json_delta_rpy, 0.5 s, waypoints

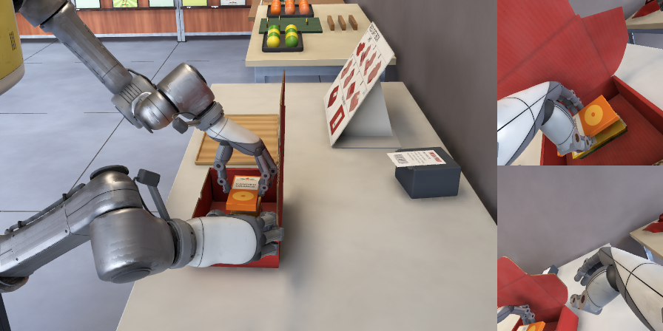R 607 -267 181, 19 91 -37, 98 -21 -1, 26, tips 15 30 134, 25 71 135, 6 72 135, -11 73 131. L 580 -11 105, 0 0 -100, -100 3 0, 53, tips 13 -18 134, 25 -87 135, 6 -88 135, -11 -86 131. Base. Camera 653 -1010 627, -6 90 -43, 100 5 -3

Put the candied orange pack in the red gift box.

{"right": {"position": {"x": 0.0, "y": -0.2, "z": -0.1}, "rotation": {"roll": -0.1, "pitch": 0.0, "yaw": 0.0}, "thumb": {"thumb_x": 0.1, "thumb_y": -0.5, "thumb_z": 0.4}, "index": {"index_x": -0.1, "index_y": 0.7, "index_z": 0.1}, "middle": {"middle_x": 0.0, "middle_y": 0.2, "middle_z": -0.6}}, "left": {"position": {"x": -0.6, "y": 0.3, "z": -46.0}, "grip": 0.37, "thumb": {"thumb_x": 0.0, "thumb_y": -3.0, "thumb_z": 0.0}, "index": {"index_x": 0.0, "index_y": 2.0, "index_z": 0.0}, "middle": {"middle_x": 0.0, "middle_y": 1.0, "middle_z": 0.0}, "ring": {"ring_x": 0.0, "ring_y": 0.8, "ring_z": 0.0}}}
